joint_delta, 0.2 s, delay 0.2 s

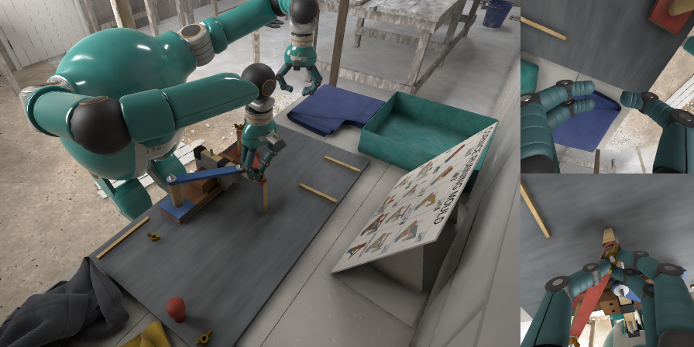R joints 130 41 -84 88 -74 87 -2, 506 7 149, 0 -1 -100, -23 -97 1, 1, tips 0 -4 141, 12 20 145, -12 9 146. L joints 113 96 -65 117 -69 98 -109, 429 305 203, 0 -1 -100, -94 -35 1, 28, tips 0 24 129, 12 -22 131, -12 -22 131. Torso joints 376. Base. Camera 870 -473 686, -45 59 -67, 81 59 -2

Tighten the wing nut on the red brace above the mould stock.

R502502497504506496563499t500519487i500481493m500479488 L500501500501500500501501t500500500i500500500m500500500 B500500500
